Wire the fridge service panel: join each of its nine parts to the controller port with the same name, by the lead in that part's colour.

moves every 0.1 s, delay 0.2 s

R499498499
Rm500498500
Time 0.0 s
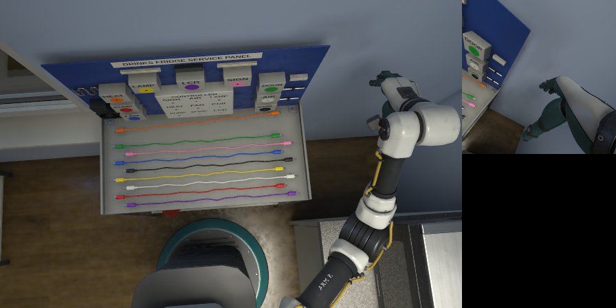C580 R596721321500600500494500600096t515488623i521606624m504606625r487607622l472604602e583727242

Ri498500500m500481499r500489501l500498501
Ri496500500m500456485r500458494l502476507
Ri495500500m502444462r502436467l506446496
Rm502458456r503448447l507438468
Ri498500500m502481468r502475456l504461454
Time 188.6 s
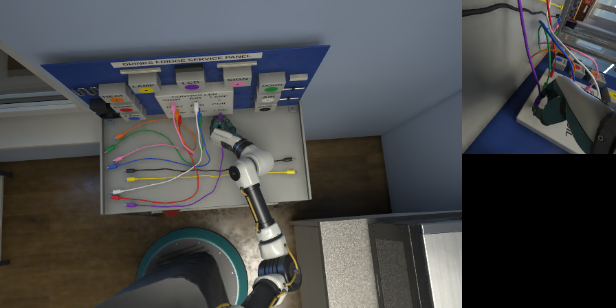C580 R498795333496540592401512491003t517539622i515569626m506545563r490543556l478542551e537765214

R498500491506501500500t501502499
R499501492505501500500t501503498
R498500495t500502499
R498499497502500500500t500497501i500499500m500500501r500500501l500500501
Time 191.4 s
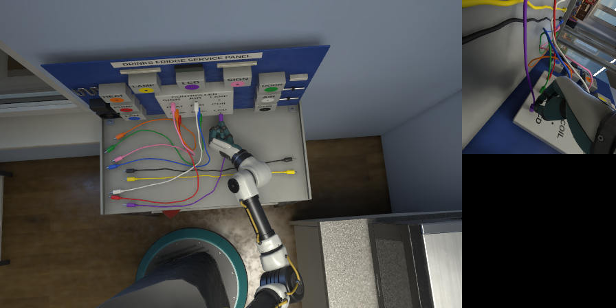C580 R497795328497529596401512493000t513543624i517551625m506544568r490540561l479539555e539766208

Rm500500497l500501498
Rt511525485m500500497r499501498
Ri506473481m500500497r499501498l500501499
Ri506474482l500501499
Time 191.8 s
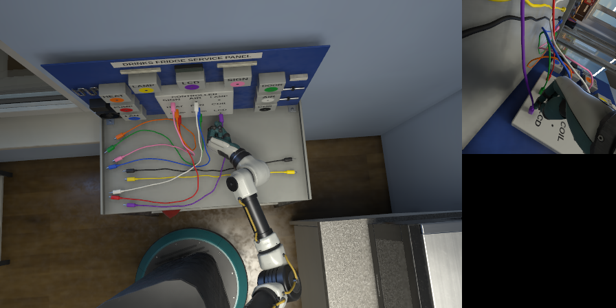C580 R496795329496529596401511493000t509554619i518544622m506545566r491541558l479540552e537767209

Rr500501499l500501499
Rr500502499
R504499506t510519489i505477485m500499499r500501500l500500501
R502498501t508502498i502493495m500500502r500499504l501499503
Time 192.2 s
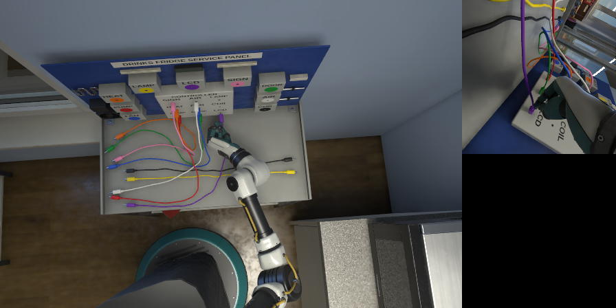C580 R496795329496529596401511493000t509555619i518544622m506546565r490542556l478541551e538767209

R501497498t507482505i498513502m500498505r500497508l501498507
R501496495t505475506i497519503m500497509r500499506l500499505
R502497494i493521503r500499503l500499503
R500496495i497516503r500500502l500500502
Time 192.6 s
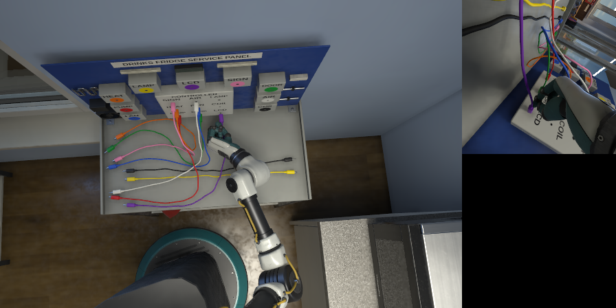C580 R496794329497529596401512493000t512553619i522546622m506546566r490541560l479540554e538767208

R500497497i498504500r500500502
R500498499r500500502
R501500500i499499500r500500502l500500501
R501503500
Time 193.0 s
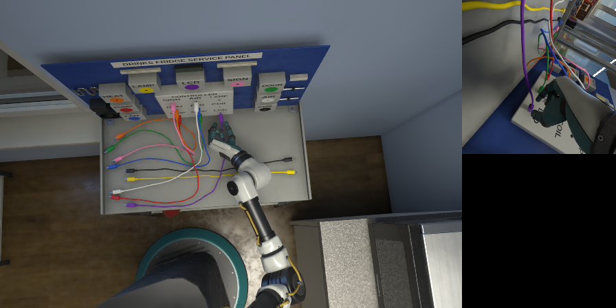C580 R497794327497529596401512494009t515530625i516565625m506543574r490541564l478540558e539766206

R501504501
R500503501
R498501501
R498501500
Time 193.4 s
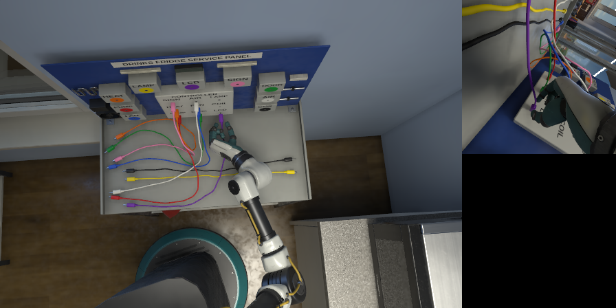C580 R498795328497529596401512494010t515529625i515565625m506543574r490540566l478540559e540766206

hold
R499500500
hold
hold
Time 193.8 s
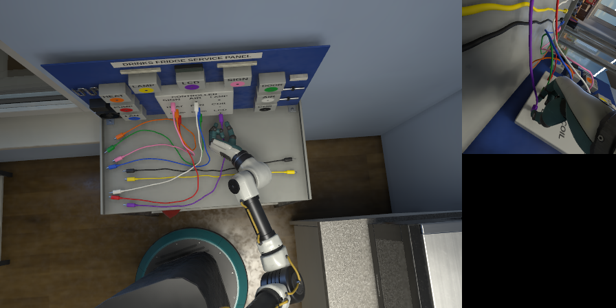C580 R498796328497529596401512494010t515529625i515565625m506543574r490540566l478540559e539766207

R499499499
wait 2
Rt500506500i500495500
hold
R500499500i500495500
Rt501505498i501494498
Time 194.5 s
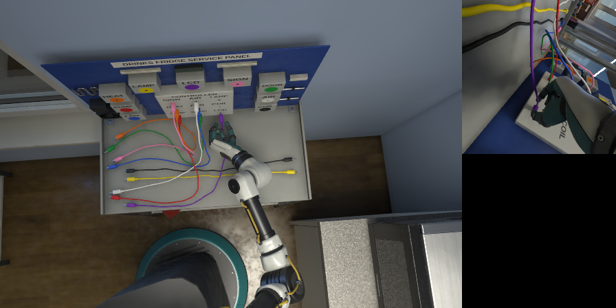C580 R498797328497529596401512494008t515530625i515564626m506543574r490540566l478540559e539766207

Rt502517494i503483494m500500498r500500498l501500499
Rt501506498i501494498m500501500r500500499l501500500
Rt502517494i503484494m500500498r500500498l501500499
Rt504530485i506472485m500500497r500500497l500500498
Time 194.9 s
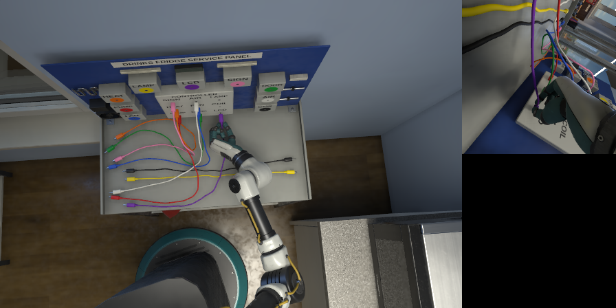C580 R498797328497529596401512494000t515538623i516556624m506543573r490540566l478540559e539766207

Rt504532483i506470483
R498498499t503526487i504475487m500500497r500500497l501500498
R497496500t503520491i504481491m500500497r500500497l501501498
R497496501t502512496i502488496m500500497l501501498
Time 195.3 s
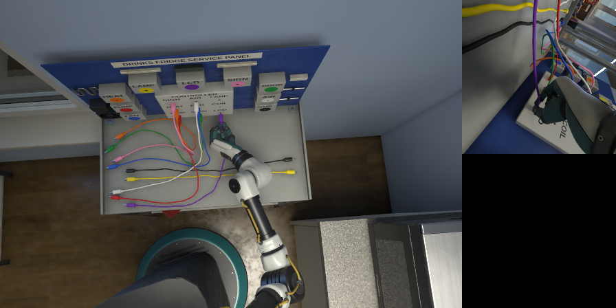C580 R498797328497529596401512494000t515540623i517554624m506544570r490540563l479540557e539766207

R497496503t501504499i501496499m500500497r500500497l500500498
R498497505t501502500i500498500m500500497l500500498
R499498507r500501498
R499498508t501502500l500501499
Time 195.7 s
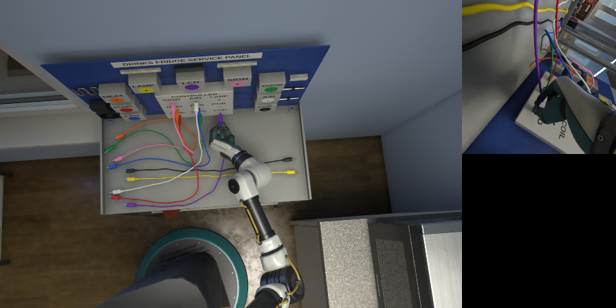C580 R497796328497529596401512494000t514540623i517554624m506544567r490540560l479540554e539767207

R499497508t500501500i500499500m500500501r500501500
R499497508m500500502r500501501l500500501
Rt500501500i500501500m500500503r500500502l500499502
Rt499500500m500500503r500500503
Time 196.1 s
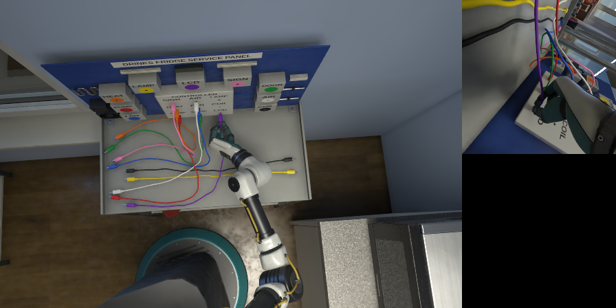C580 R497796329497529596401512493000t516540624i516554625m506544565r490541558l479541553e538767208

R499498508500501500500l501499502
Rt499499500m500500502r500500502l501500502
R499497507i499501501m500500502r500499502
hold
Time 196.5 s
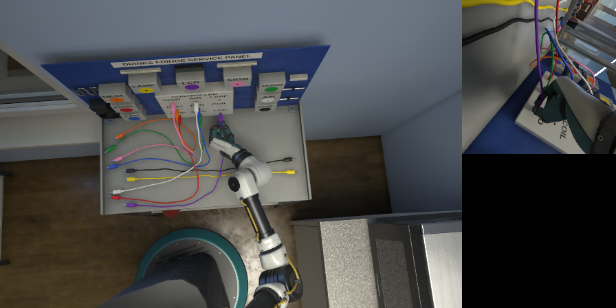C580 R497796329497530595401512493000t516540624i517554624m506544569r490541561l479540555e538767208

Ri499502501m500500502l500500501
R499498508r499500501
R500498509
R500499510
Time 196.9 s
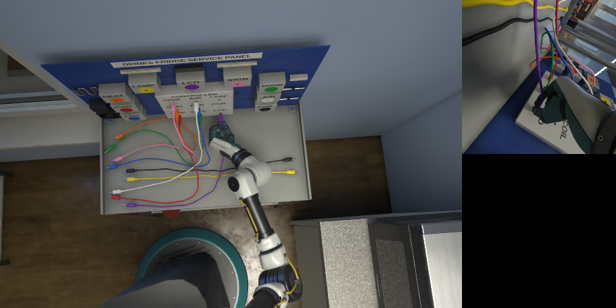C580 R497796329497530595401512493000t516539624i516554625m507544571r491540563l479540556e538767208

R500498512l500499501
hold
R499496511
hold
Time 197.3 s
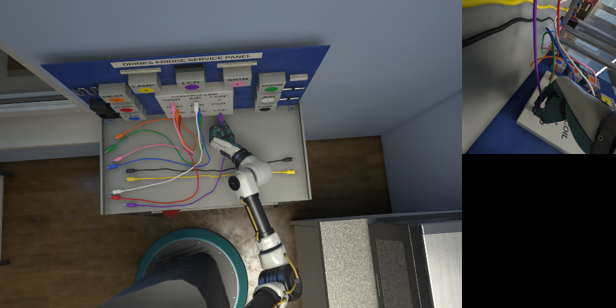C580 R498797329497530595401512493000t516539624i516554624m507544572r490540563l479540557e537767209

hold
hold
R498495511
R498494512
R498494514
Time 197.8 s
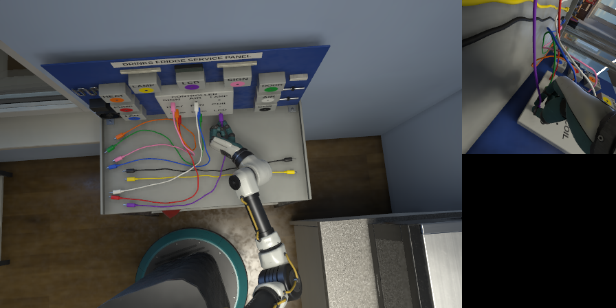C580 R498797330497530595401512493000t516539624i517554624m507544572r490540564l478539558e537767209

R498494514
R498494514
hold
R498494514
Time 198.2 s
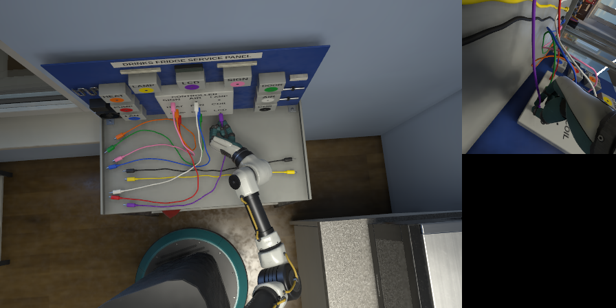C580 R498797330497531595401512493000t517538624i517553624m507544572r490540564l478539558e537767210

hold
hold
R497493514
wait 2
R497492515
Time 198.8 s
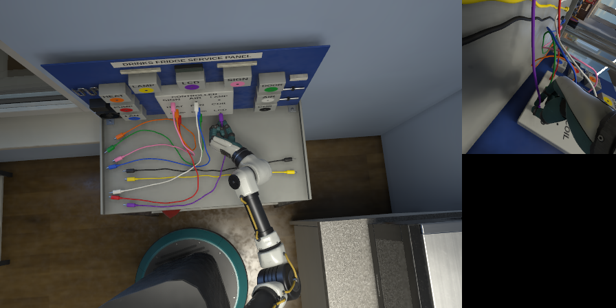C580 R498797330497531595401512493000t517538624i517553624m507544572r490540564l478539558e536767210

hold
hold
R498494511
hold
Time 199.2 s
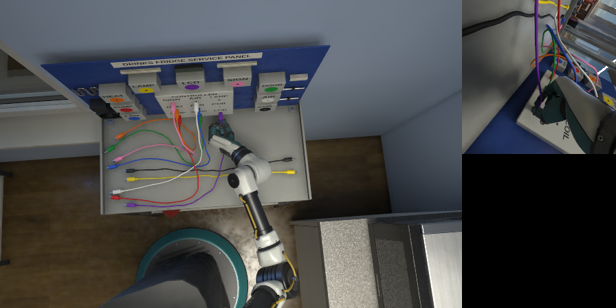C580 R497797331497531595401512493000t517538624i517553624m507544572r490540564l478539558e536767211

hold
R498495512
R498495513
R498495514
hold
R498494514
hold
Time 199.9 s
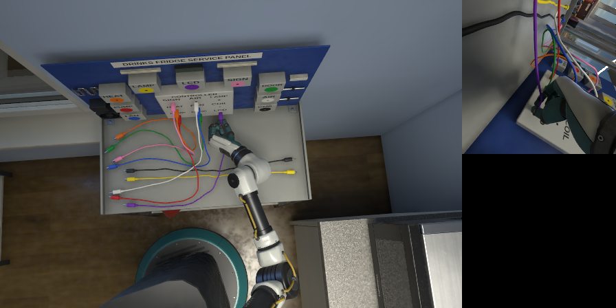C580 R497797331497531595401512493000t517537624i517553624m507544572r490540564l478539558e536767211

hold
R499496507t497500500i499504501m500500501r500500501
R499498501t497498500i499506501l501500501
R499498499t498494500i499509501m500500502r500500502
R499497499t498493500l500500501
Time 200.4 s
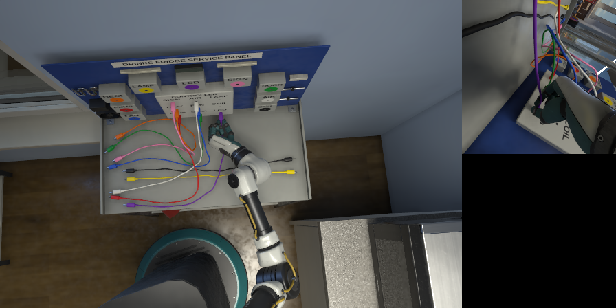C580 R497797331498530595401512494000t517538624i517554624m507544572r490540564l478539558e536767210

R499495501t498494501i499505501l500500501
R499496503
R499496504
R498498504t500501500
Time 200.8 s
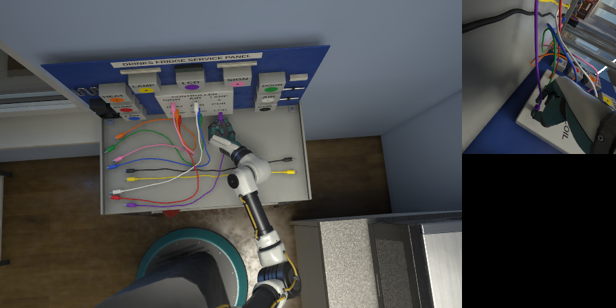C580 R497796331498529596401512494008t515531624i515562626m507544574r490540566l478539559e537767209

hold
R499499501
hold
hold
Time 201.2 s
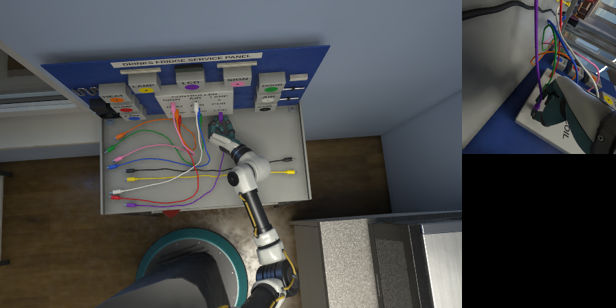C580 R497796333498529596401512494007t515531625i515563626m507544574r490540566l479539560e536767211

hold
Rt500506500i501493500
hold
Rt500506500i501493500
Rt500505498i501494498
Rt502514495i503484494m500500498r500500498l500501498
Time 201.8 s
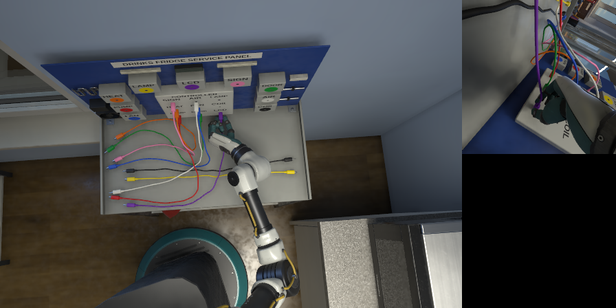C580 R497796333498529596401512494002t515534625i516559627m507544574r490540566l479539560e536767211

Rt502523490i504476489m500500497r500500497l501500497
Rt503526489i505473487m500500497l501501497
Rm500500497r500500497l501501497
R499499498m500500497r500500497
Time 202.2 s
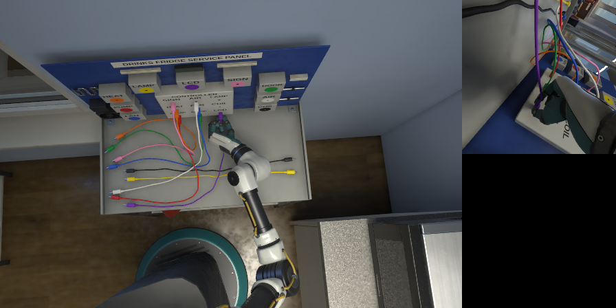C580 R497796333498529596401512494000t515536624i518558626m507544572r490540564l479539557e536767211

R499498497m500500497l500500498
R499498496i505474488m500500497r500501497l500500498
hold
R499498496t505525489m500500497r500501497l500501498
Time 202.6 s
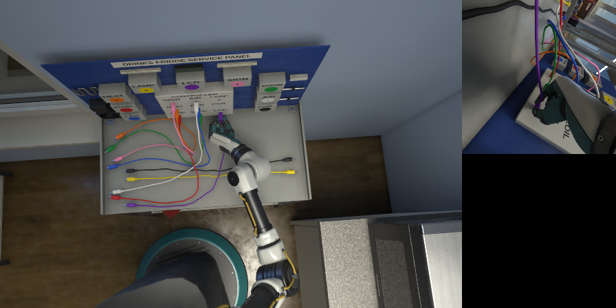C580 R497796333498529596401512494000t514536624i516557626m507544569r490540561l479540555e536767211

hold
hold
Rm500501498r500501498l500501498
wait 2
Rt503513496i503486495l501500500
Rt500499500i500499500m500499501r500499501l500499501
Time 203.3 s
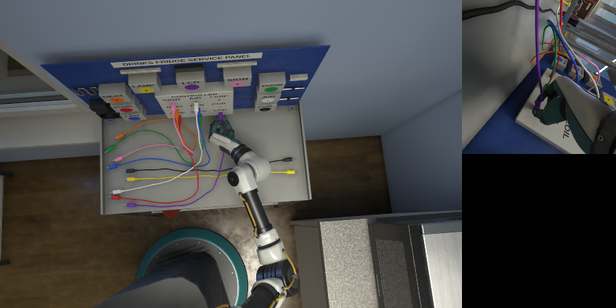C580 R497796333498529596401512494000t514536624i516557626m507545564r490542557l478542551e536767210

Rt500498500i500502500
Rt500496500i499504500
Rt500494500i499507499m500500502r500499502l500500501
Rt501495500r500500504l501498503
Rt501497500i499503500m500499507r500499503l501499505
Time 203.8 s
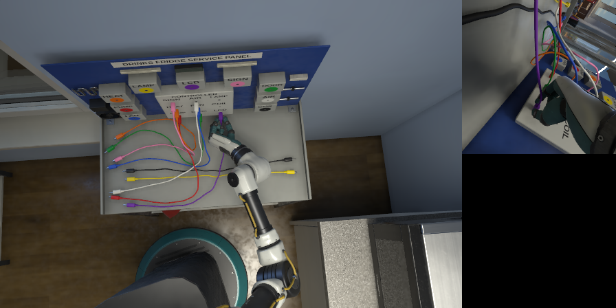C580 R497796332498529596401512494004t514533624i516560626m507544565r490541557l478541552e536767210

Rt501500500r500500506l501499503
Ri500499500l500500502
R499498499m499500502r500500504l500500502
R499495495m499500502
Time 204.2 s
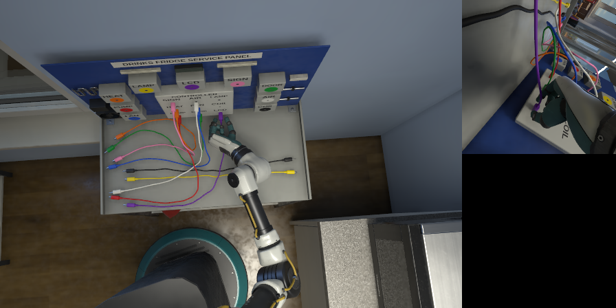C580 R497796332498529596401512494011t515528624i515565626m507543570r490540561l478540556e536767210

R498489488r500500502
R499479482m500501502l500500502
R499468479
R499455480501499501500
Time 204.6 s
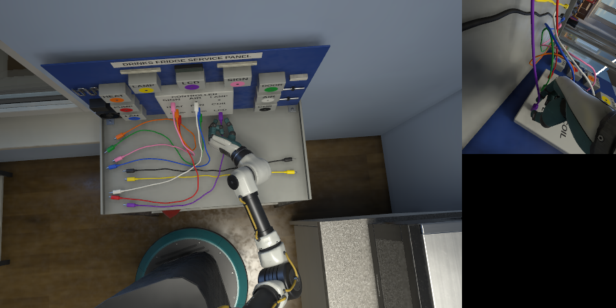C580 R497795331498529596401512494010t515529624i515564626m506543573r490540565l478540558e538767208

R498443484l501500501
R492435490500499501500
R483436495500500502500
R473449500500500503500
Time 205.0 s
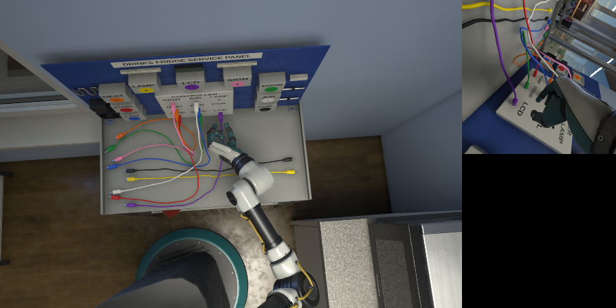C580 R497782323497529596401511493010t515529624i515565626m506544574r490540566l478540559e549760204

R465470505500501504500
R465489509500501504500
R473502509
R484506507500500501500
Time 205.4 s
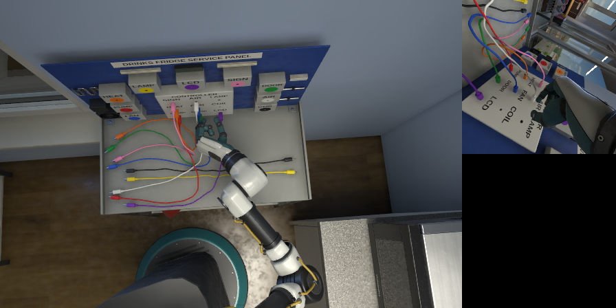C580 R490760321496529596401509493010t515529624i515565626m506544574r490540566l479539560e546761209

R493505503
R498501501
hold
R498499499
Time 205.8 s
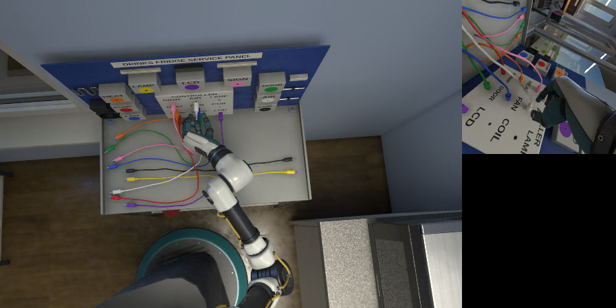C580 R481760325496529596400505494010t515529624i515565626m506544574r490540566l479539560e532769211

hold
hold
R499498500
hold
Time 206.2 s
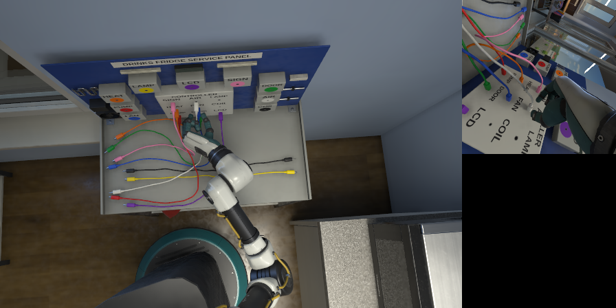C580 R481761325496529596400505494010t515529624i515565626m506544574r490540566l479539560e532769211

hold
hold
R499503502
R498506504
R498508504
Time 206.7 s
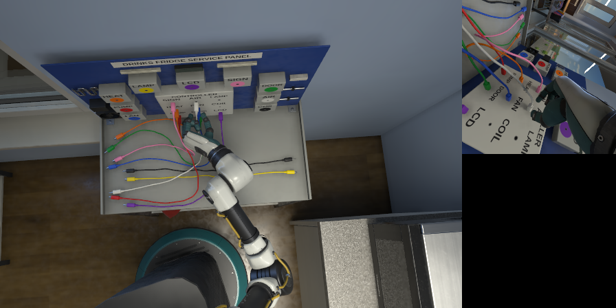C580 R481760325495529596400505494010t515529624i515565626m506544574r490540566l479539560e532769211

R498506503
R499503502
R500501502
R499499500499500500500
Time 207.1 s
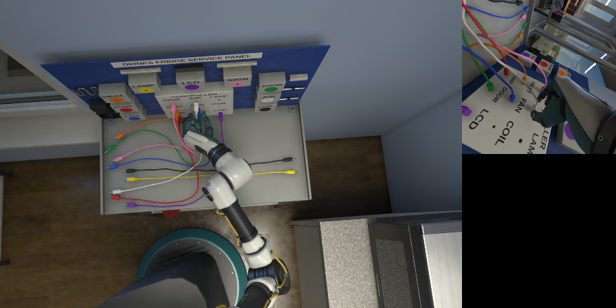C580 R480763326495529596400505494010t515529624i515565626m506544574r490540566l479539560e530770211

hold
R499498499500500500500
hold
hold
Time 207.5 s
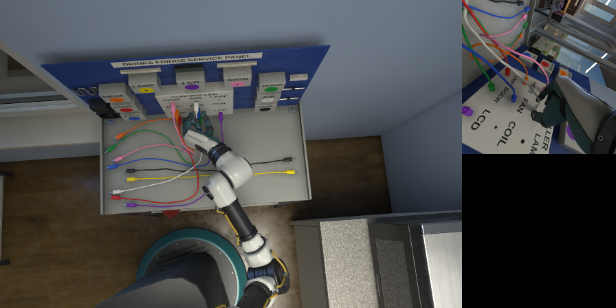C580 R481764327495530595400505494010t515529624i515565626m506544574r490540566l479539560e530770212

Rt500505500i500495500
hold
Rt500505500i500494500
Rt501504499i501495499
Rt502518494i503481493m500500498r500500498l500500498
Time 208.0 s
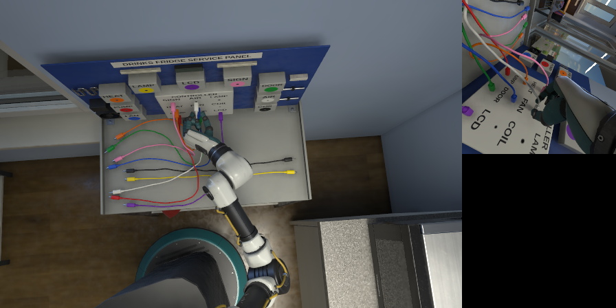C580 R481764327495530595400505494004t515533624i515560626m506544574r490540566l479539560e530770212

Rt500506498i501493498m500500499r500500499l500500499
Rt501515494i503485493m500500497r500500497l500500498
Rt501517493i503484492m500500497r500500497l500500497
R498498500t501513495i502487494m500500497
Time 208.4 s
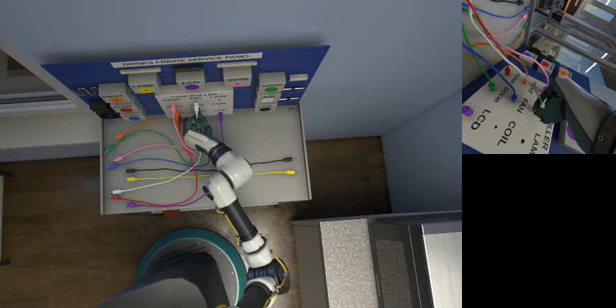C580 R481764327495530595400505494000t516541622i517550623m506544573r490540565l479540559e530770212

R498498502t501508497i501492497m500500497r500500497
R498498504t500502500i500498500m500500497r500500497l501501498
R499498505t501500500i500500501m500500497l501501498
R499497505t500499500m500500497r500501498l500501498
